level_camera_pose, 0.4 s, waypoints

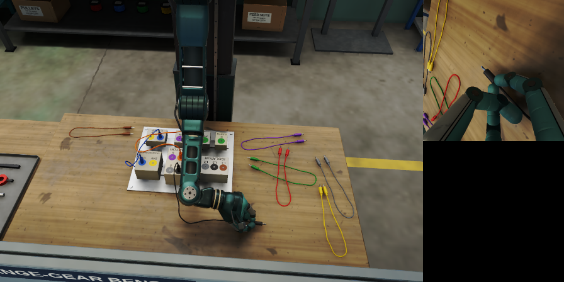R 134 997 485, 63 77 -7, -77 64 8, 17, tips 0 29 105, 9 5 149, -9 5 150. Base. Camera 1866, 0 77 63, 100 0 0
R533749371563577493423564508017t500500500i500500500m500500500 B500500500

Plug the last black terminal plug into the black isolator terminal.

R533746371563577493423564508001t500501501i491495494m509495494
